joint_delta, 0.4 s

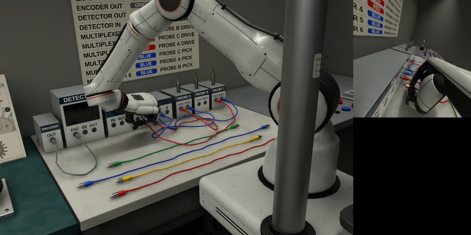R joints -28 47 88 -87 84 134, 717 90 40, 39 -25 -89, 1 -96 28, 0, tips 25 51 155, 26 77 157, 10 64 90, -14 61 80, -31 59 73. Torso joints 542. Base. Camera -376 525 482, 83 -44 -34, -48 -88 -4

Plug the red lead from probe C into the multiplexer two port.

R509524450502503469500t500504498i501496498m500500500r500501499l500500500 B500500500
